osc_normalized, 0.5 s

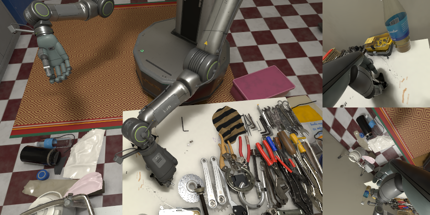R 692 -113 256, 50 87 0, 0 0 -100, 18, tips 18 38 148, 25 74 149, 5 73 149, -15 75 145, -33 77 130. L 680 392 37, 0 -1 -100, -6 -100 1, 23, tips 16 -27 148, 18 -84 149, 7 -52 89, -12 -48 79, -25 -47 71. Camera 807 519 830, -40 -34 -85, -64 77 -1

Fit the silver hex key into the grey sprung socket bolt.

[0.000, -0.001, 0.000, 0.000, 0.000, 0.000, 0.68, 0.000, 0.000, 0.000, 0.000, 0.000, 0.000, 0.000, 0.000, 0.000, 0.000, 0.000, 0.000, 0.000, 0.000, 0.000, -0.014, 0.001, 0.000, 0.001, -0.002, 0.144, 0.86, 0.010, -0.003, -0.001, 0.000, 0.000, 0.000, -0.006, 0.001, -0.007, 0.000, 0.000, 0.000, 0.000, 0.000, 0.000]
